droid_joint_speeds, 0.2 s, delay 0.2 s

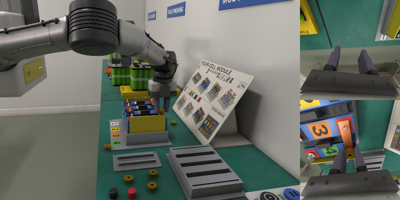R joints 105 32 -118 92 103 -70 -39, 570 -172 884, 0 0 -100, 100 6 0, 23. L joints 107 47 -98 116 102 -89 56, 460 199 989, 0 0 -100, -20 -98 0, 46. Torso joints 229. Base. Camera 413 -902 1164, 15 94 -32, 99 -15 2

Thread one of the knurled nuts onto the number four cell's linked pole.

[0.12, -0.07, -0.20, 0.01, 0.11, 0.13, 2.23, 0.85, -0.01, 0.00, 0.00, 0.00, -0.01, 0.01, 0.00, 0.51, 0.003, 0.000, 0.000, 0.00]
